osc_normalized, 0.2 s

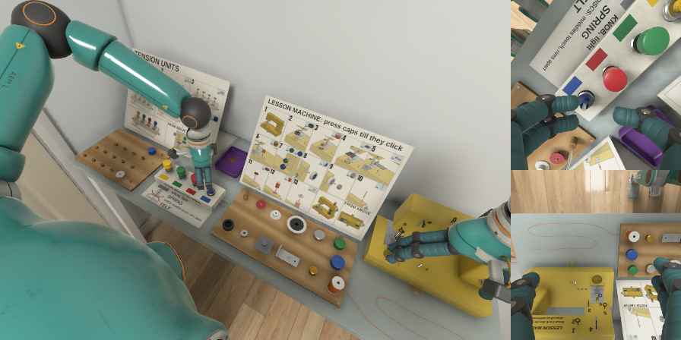R 355 -466 245, 0 0 -100, 0 100 0, 126, tips 0 -75 146, 12 74 147, -12 74 147. L 439 86 79, -1 0 -100, 80 60 0, 34, tips 0 26 130, 12 -25 131, -12 -25 131. Base. Camera 78 -225 656, 61 25 -75, 44 -90 6

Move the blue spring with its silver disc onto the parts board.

[0.000, 0.000, 0.000, 0.000, 0.000, 0.000, -1.00, 0.000, 0.000, 0.000, 0.000, 0.000, 0.000, 0.000, 0.000, 0.000, -0.022, -0.083, -0.094, 0.000, -0.005, 0.000, 0.47, 0.000, 0.000, 0.000, 0.000, 0.000, 0.000, 0.000, 0.000, 0.000, 0.000, 0.000, 0.000]
